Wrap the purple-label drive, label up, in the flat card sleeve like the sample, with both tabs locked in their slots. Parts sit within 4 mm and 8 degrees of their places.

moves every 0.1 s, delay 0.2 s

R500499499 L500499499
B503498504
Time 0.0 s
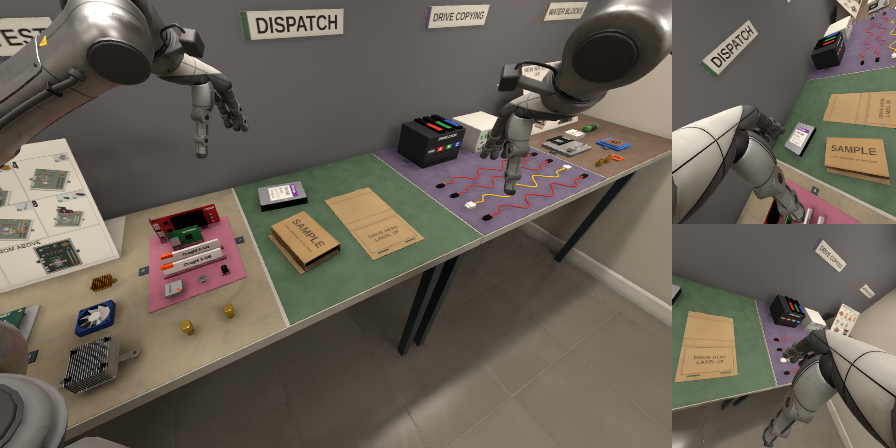C541 R569556357500600500521500598104t509490633i525612635m507613635r489613631e632537288 L446550372500600500479500402104t509510633i525388635m506387635r489387631e370544314

B509494516
B518489532
R502501501 L502500501 B527483546
B534479556
B539477565
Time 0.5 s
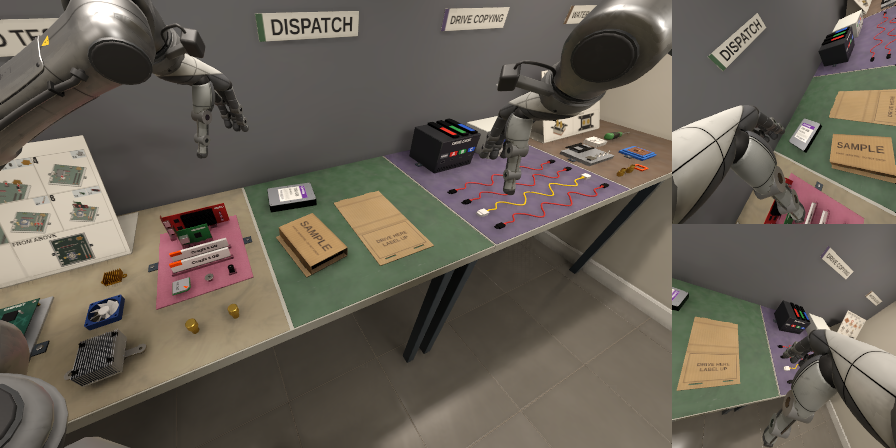C541 R569556357500600500521500598104t509490633i525612635m507613635r489613631e633537289 L446550373500600500479500402104t509510633i525388635m506387635r489387631e371544315

B542476569
B543476570
B540477566
B535480559
B528483548
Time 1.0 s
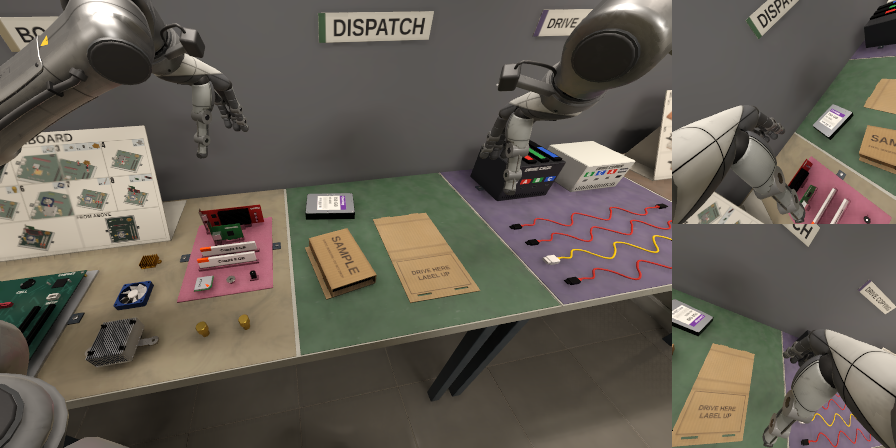C541 R569557357500600500521500598104t509490633i525612635m507613635r489613631e632537283 L446550372500600500479500402104t509510633i525388635m506387635r489387631e371543315

B521487535
B512493520
hold
hold
hold
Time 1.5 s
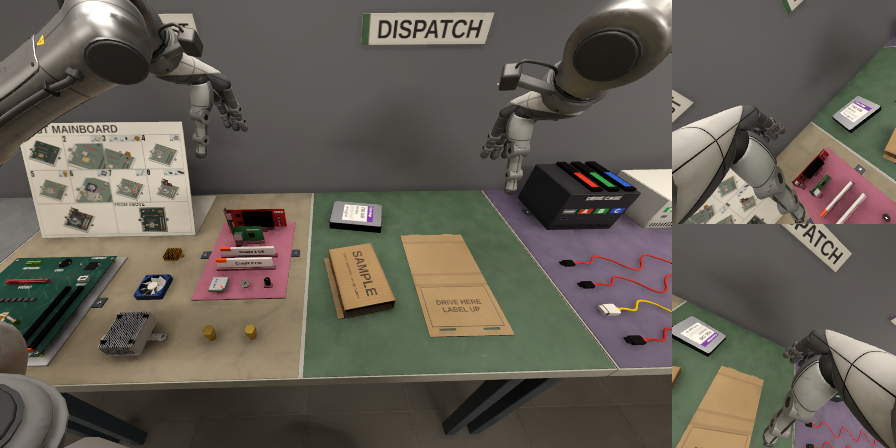C541 R569557356500600500521500598104t509490633i525612635m507613635r489613631e632537287 L446550372500600500479500402104t509510633i525388635m506387635r489387631e370543313

hold
hold
hold
hold
hold
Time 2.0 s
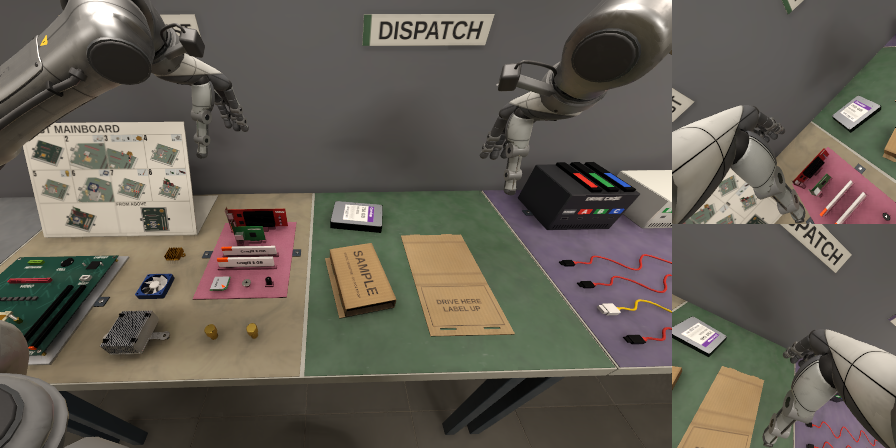C541 R569557357500600500521500598104t509490633i525612635m507613635r489613631e632537287 L446550373500600500479500402104t509510633i525388635m506387635r489387631e370544314

R500499498
Li499500500m500505500r500501500
Li496500500m499530495r499519501
Li494500500m499557473r499551488
Li493500500m500554455r500565456
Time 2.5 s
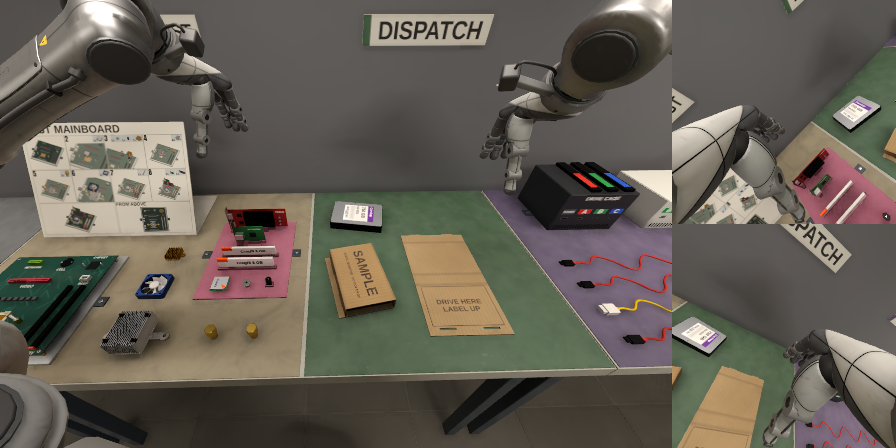C541 R569557357500600500521500598104t509490633i525612635m507613635r489613631e632537288 L446550373500600500479500402101t509510633i523387635m506399635r488393632e371544314

Lm501529454r501544447
Lm501508474r502515461
Lr501502485
Lm500501497r501501493
Lr500499495
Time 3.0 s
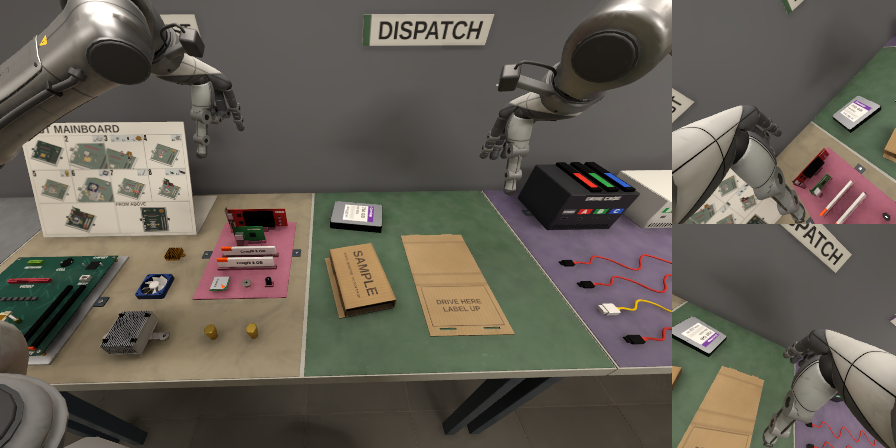C541 R569557357500600500521500598104t509490633i525612635m507613635r489613631e632537288 L446550373500600500479500402074t509510633i516388634m506453582r489457576e371544314

Rt500498500i500503499m500501500
Rt499490496i500513494m500508496r500504498
Rt498480490i500521487m500518489r500509495
Rt498476485i500524482m500524483r500522485
Rt498482487i500518482m500520482r500524482
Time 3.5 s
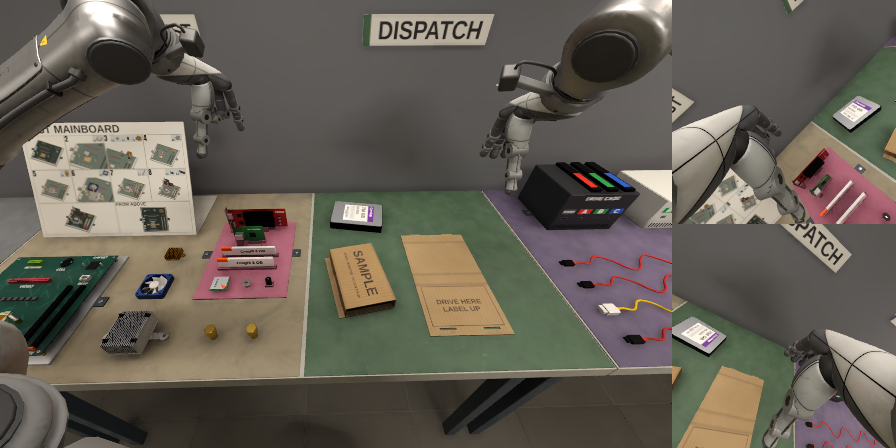C541 R569557357500600500521500598104t507480629i525624630m507622631r489617629e632537288 L446550373500600500479500402073t509510633i516388634m506453580r489456572e371544314

Rt499490492r500515487
Rt500496496m500505494r500507493
Rr500504495
hold
R499500500i500498502m500499502r500497503 L500500498t501496501i500507502
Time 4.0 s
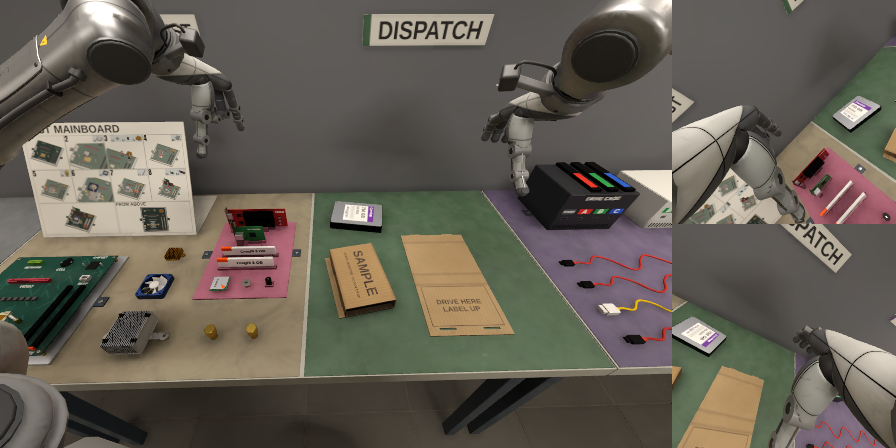C541 R569557357500600500521500598104t506461615i525642612m507642612r488641610e632537288 L446550373500600500479500402073t509510633i516388634m506453580r489456572e371544314

R496504503t500504503i500494506m500495506r500492508 L500504495499503501500t501493501i500511502
R491509507t501508505i500491508m500492508r500490510 L500509490497506501500t502490501i500512501
R483516514500499500500t501509509i500490509m500490509r500489509 L499517484495509502500t502490500i500511500
R475522520t501511509i500490509m500489509r500489508 L497524479494512504500t502491500i500509497
R471526524500499500500t501512507i500489509m500489509r500494504 L497528476493515504500t502491497i500509493
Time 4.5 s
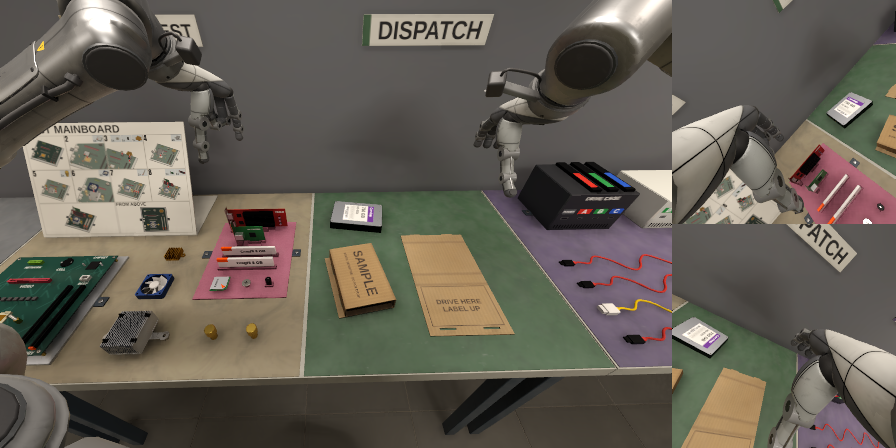C541 R565561361500600500521500598104t506468620i525633620m507634621r489632619e629539292 L446554369498600496471495404055t510499634i517402636m506453580r489456572e368545312

R470528525501499500500t500505503i500498500m500499500r500498502 L497529474492516504500t502491493i500509490
R470529525501498500500t499513505i500494501m500497499r500498502 L498529474492516504500t503490491i500509491
R470529525t499495498i500498502m500497502 L498528474492516504500t503491491i500504495
R470528526501499500500t500496497i500499502m500497503e471519522 L499527475492515504500t501496495i500503498
R469529526t500497498i500499502m500498503 L499525477493513503500t501498497
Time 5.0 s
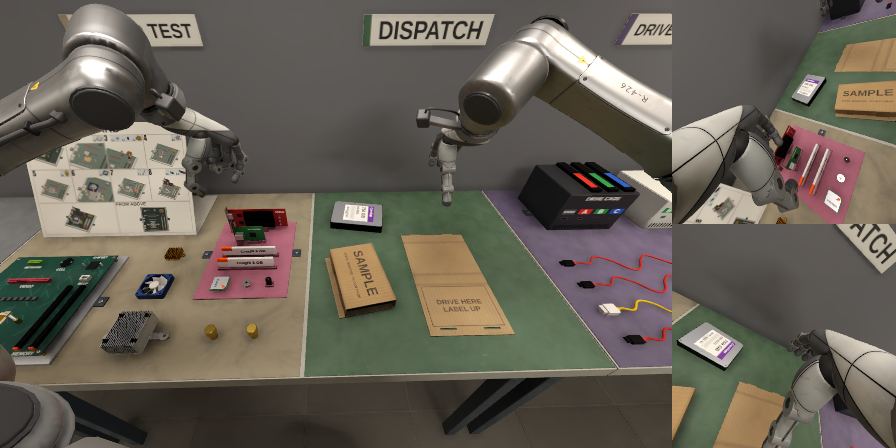C541 R547578376500600499518501598104t507478628i525623628m507624628r489624625e616546304 L444572353485598483443478421030t514482624i517418624m506453580r489456572e363548304

R470529526502499501500t500503500m500499501 L499518483495510502500t500499499
R470529525502498501500t499507503i500494502m500497501 L500511488497506502500t500498500i500501500
R470529525t499518505i500489503m500493501 L501504494498503501500t499500503i500503500
R470529526501499500500t500498499i500501500m500500499 Lt500494501i501508498m500500497r500500498
R470528526501499500500t499504500i500501500m500499500 L500499499t500501500i500501500m500499500r500501500
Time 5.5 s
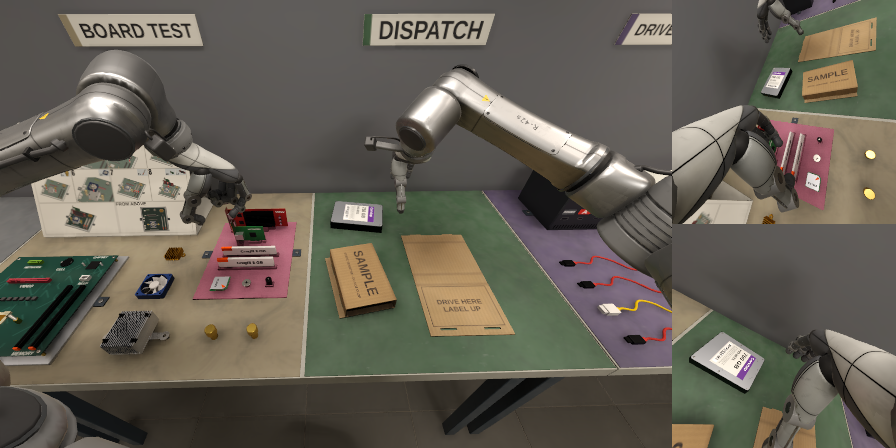C541 R532593389500600499516501599104t508485630i525617631m507620630r489624625e599554314 L443579347480596479434471431028t514481623i517420623m506453580r489456572e362550301

R471528525501498500500t499492497i500506498m500504500e462515512 Lt500500498i499497500m500500501
R472526524e461516510 Li499495501r500500501
R475523521
R482517515
R489510509502499501500
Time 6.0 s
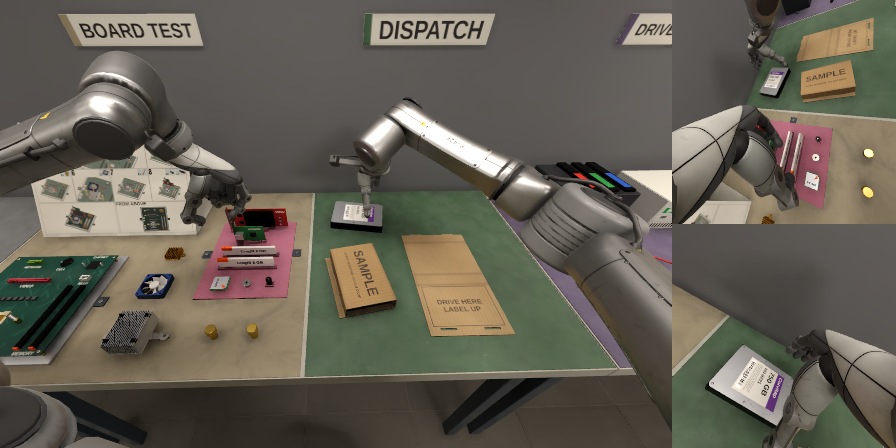C541 R515609404501600499514501599104t508481628i525622629m507623630r489624625e579561320 L443579347480596479434470431027t515480622i517419623m506453580r489457571e362550301

R496504503
R500500500
hold
hold
hold
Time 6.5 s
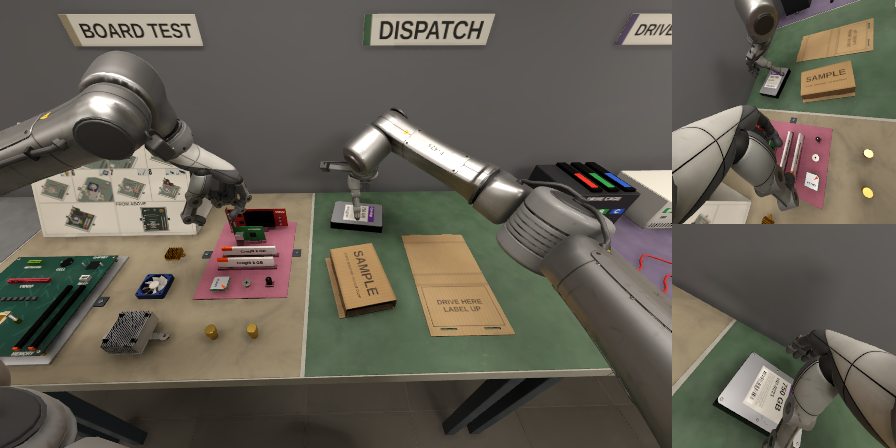C541 R513611406500600500513500599104t508480628i525622629m507623630r489624625e575562321 L443579347480596479434471431027t515480622i517419623m506453580r489457572e362550301

hold
R502498498 L501498498
R502498497
hold
L501499498
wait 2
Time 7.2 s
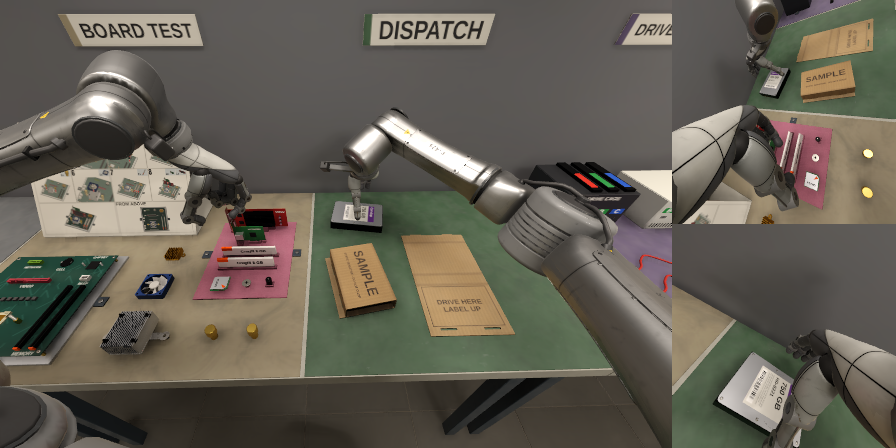C541 R513611405500600500513500599104t508480628i525622629m507623630r489624625e575562321 L443579347480596479434471431027t515480622i517419623m506453580r489457572e362550301

R500501499
R500506499
R500512499
R500518500500500499500
R500520500
R501518499
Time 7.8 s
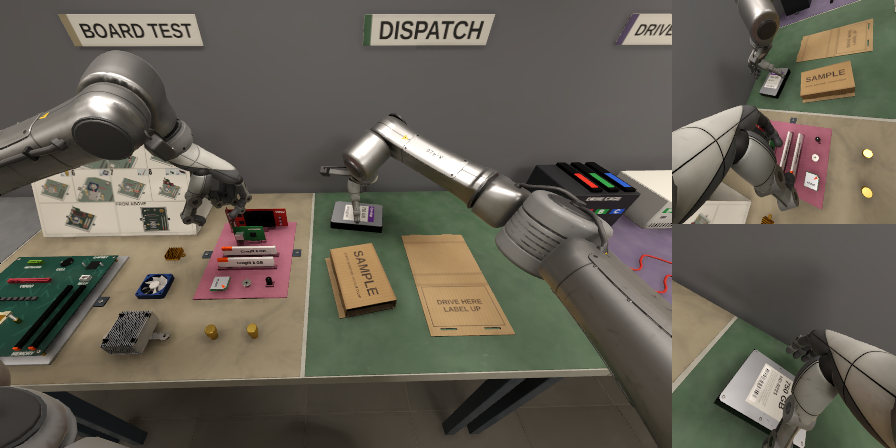C541 R512616406500600500513500599104t508480628i525622629m507623630r489624625e574564320 L443579347480596479434471431027t515480622i517419623m506453580r489457572e362550301

R501513499
R501508499
R501504498
hold
hold
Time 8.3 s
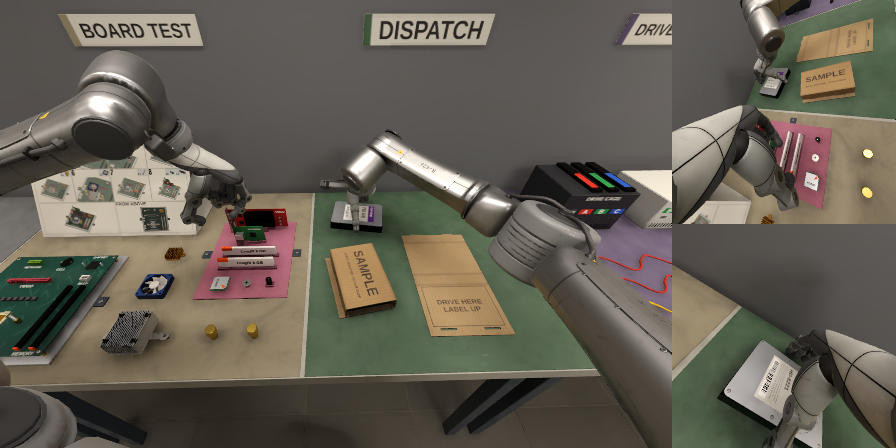C541 R513623406501600500513500599104t508480628i525622629m507623630r489624625e573568320 L443579347480596479434471431027t515480622i517419623m506453580r489457572e362550301

Rt500501500m500499500r500499500
Rt501505503i500496503m500495503r500496503
Rt501508505i500493505m500492505r500492505
Rt501510505i500490505m500490504r500490505
Rt501511503i500489503m500489502r500489503
Rt502511502i500489502m500489501r500490501
Rt500497499m500494500
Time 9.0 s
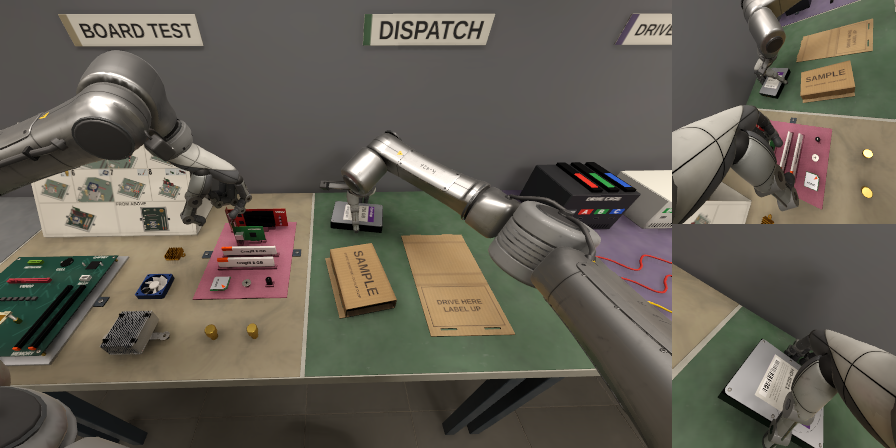C541 R513623406501600500513500599104t509489633i525613634m506613635r489614631e573568320 L443579347480596479434471431027t515480622i517419623m506453580r489457572e362550301

Rt499495498i500498500m500499500r500495500
Rt499512502i500492502m500496501r500498501
R500499498t500528503i499483503m500491501r500495501
Rt500537502i499478502m500488500r500493501
R500496498t500535501i499477502r500494501
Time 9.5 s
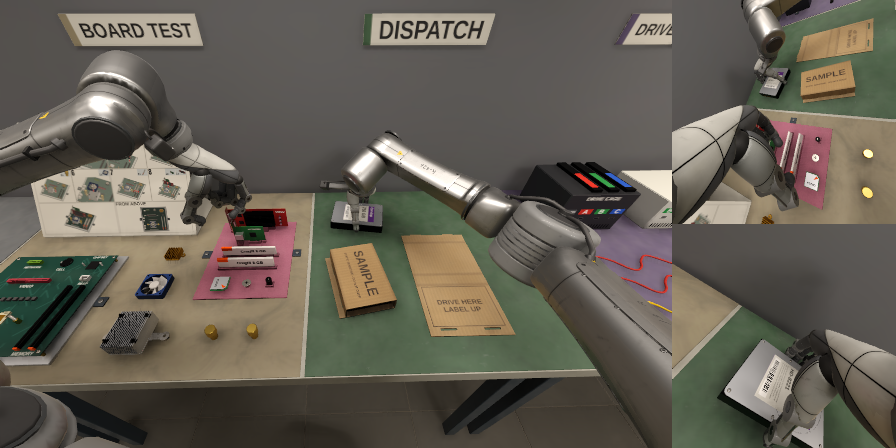C541 R513623406501600500513500599098t509492633i525606636m507606635r489606631e573568320 L443579347480596479434471431027t515480622i517419623m506453580r489457572e362550301

R500492499t501540503i499472500m500483499
R501483499t500540503 L505499500
R501474498t501541503i498474500 L512500502
R504468494t501543503i498476500m499486499r500496500e504490501 L524502505
R508468490t501543503e511491499 L535503510
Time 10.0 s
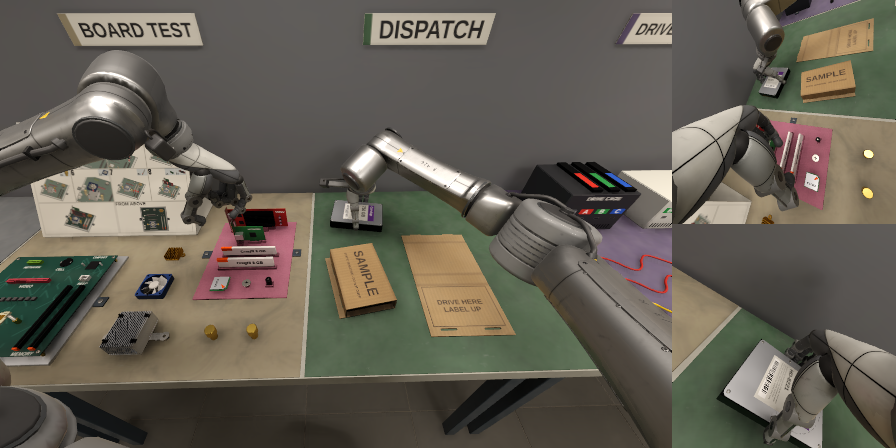C541 R513618406501600500513500599097t509490633i525603636m507604635r489605632e574565320 L446579347480596478434470431027t515480622i517419623m506453580r489457572e363551304

R514475482500499500500t501543503 L544505514
R519481473499498500500t501542502r500495500 L548506515
R525488465499498500500t501542502m500485499 L549506514
R529493459499497500500t501542502 L550506514
R531497455499497500500t501542502r500494501 L550506514
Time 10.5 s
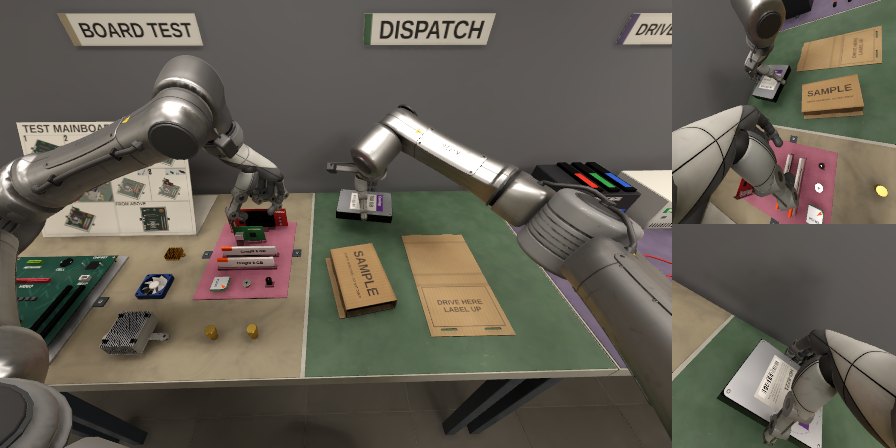C541 R519607397500600500511500599097t509491633i525604635m507605635r489605631e589562317 L465582354480595478434470431027t515480622i517419623m506453580r489457572e383560325

R531498455499497500500t501542502 L549506515
R531498455499497500500t501542502e541507476 L548507515
R531498456499497500500t501542502e539507474 L548508515
R531498456499497500500t501542502e539501472 L548510515
R531497455499497500500t501541502e538498470 L547513515
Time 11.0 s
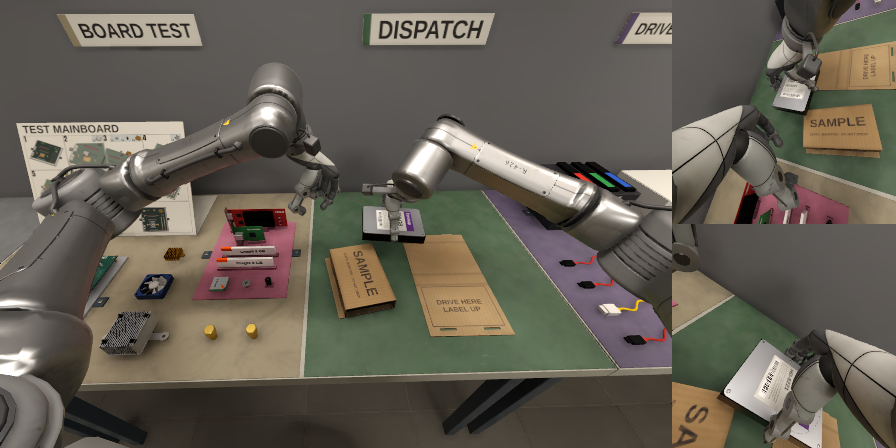C541 R537606372500600501505499600097t509491633i525604635m507605635r489605632e612564304 L494587364479595478434469431027t515480622i517419623m506453580r489457572e407564339

R531498455498497500500t501541502i499475500 L546516515
R530498456498497500500t501541502 L545517515
R529499458499497499500t501542502 L545517515
R528502460499497499500t501542503r500495500 L545518515
R525507464t501541503 L545518515
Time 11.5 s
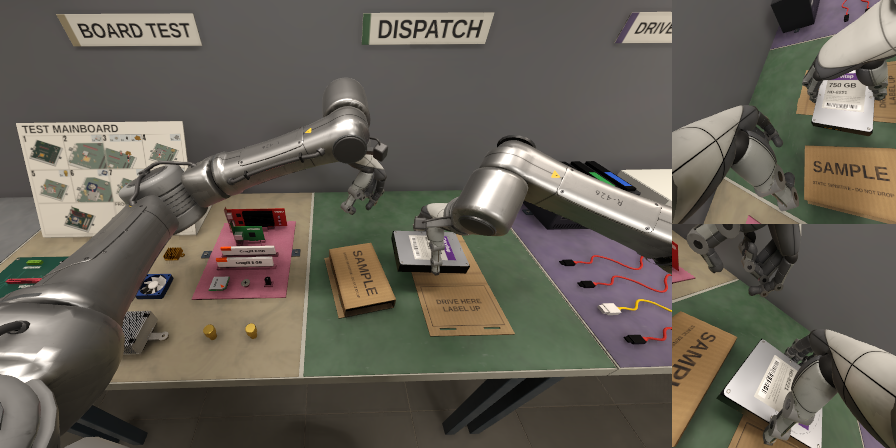C541 R553606349500600501500499600097t509491633i525604635m507605635r489605632e632562286 L519595373479595478434469431027t515480622i517419623m506453580r489457572e431567345

R520512469499499500500t501541503 L544518515
R515515477t501542503r500494501 L543519516
R510517483t501542503 L543519516
R506514489t501542503 L539519514
R503509493t501542503r500495500 L534522510
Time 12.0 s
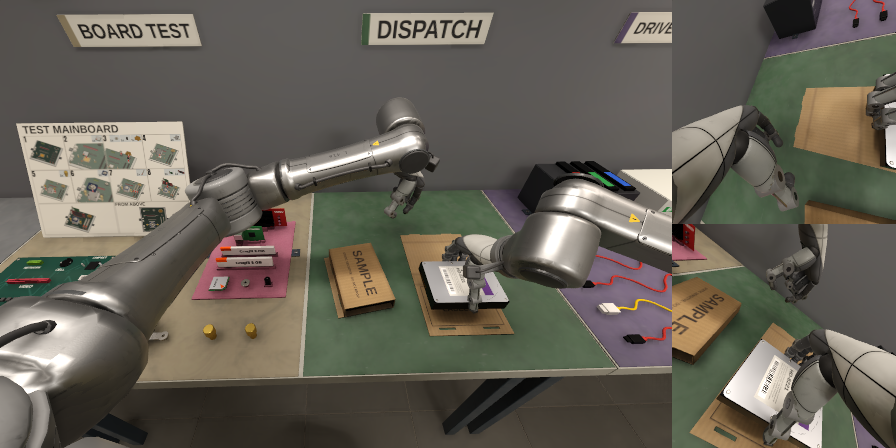C541 R563613335500600501498499600097t509491633i525604635m507604635r489605632e642563270 L542604381479595478434469431027t515480622i517419623m506453580r489457572e457568345

R501503495t501542503 L526524506
Rt501542503 L518525503
Rt501541503r500494501 L512521501
Rt501541503 L506515500501499499500
Rt501541503 L502508500
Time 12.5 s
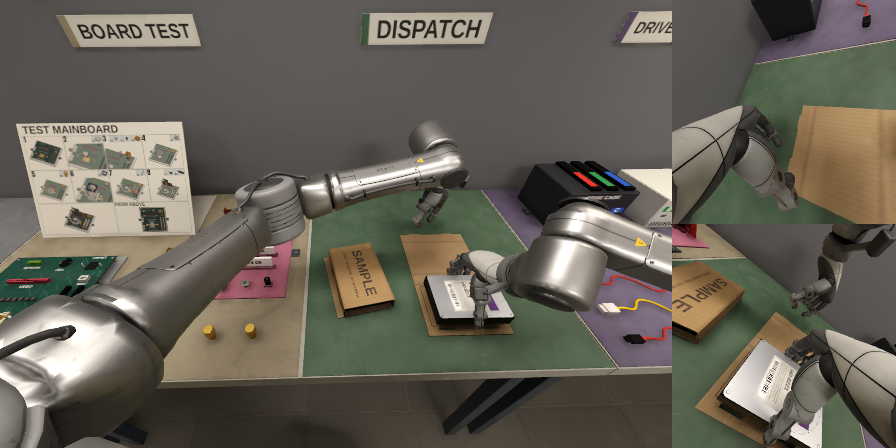C541 R565617332500600500498500600097t509491633i525604635m507604635r489605631e643564268 L558618386479595478434470431027t515480622i517419623m506453580r489457572e472571341

Rt501541503r500495500
Rt501541503 L499500499
Rt501541503
Rt501541503r500494501
Rt501541503
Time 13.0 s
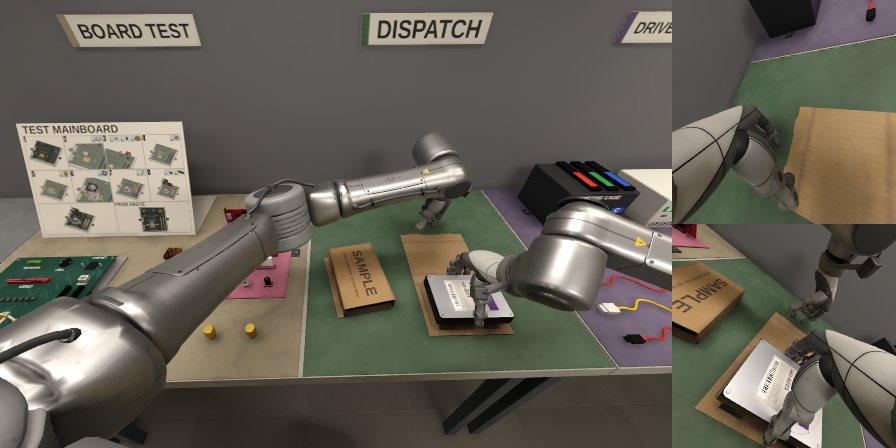C541 R565617332500600500498500600097t509491633i525604635m507604635r489605631e643564268 L560620386479595478435470431027t515480622i517419623m506453580r489457572e473572340

R498498499t502541503 L498498499
R497498500t502541503r500495500 L497498499
Rt502541503 L497498499
Rt502541503
Rt502541503r500494501
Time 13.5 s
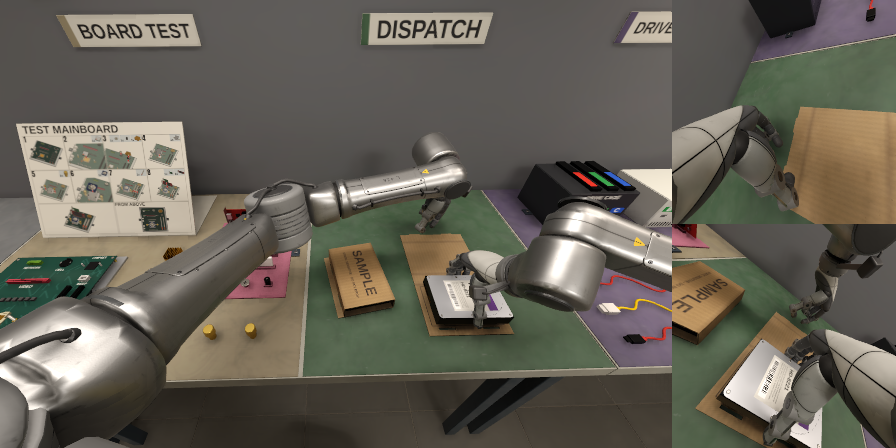C541 R564618333500600500498500600097t509491633i525604635m507604635r489605631e643564268 L559620386480595479434470431027t515480622i517419623m506453580r489457572e473572340

Rt502541503
R498498499t502541503 L498499498
R498502500t502541503r499495500 L498502498
R499506500t502541503i498475500 L498505499
R499507500t502541503 L499507498501500499500
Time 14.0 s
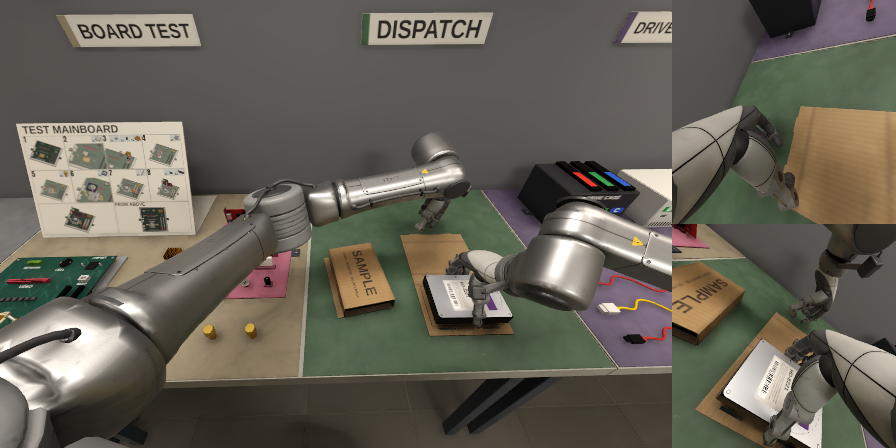C541 R564618333500600500498500600097t509491633i525604635m507604635r489605632e643565268 L559620386479596479434470431027t515480622i517419623m506453580r489457572e472573340

R499506500t502541503r500494501 L499508498
R498504500t502541503 L498506498
R499503499t502541503 L498504498
R499505499t502541504m499486500 L499503499
R499506499t502540504 L499502500
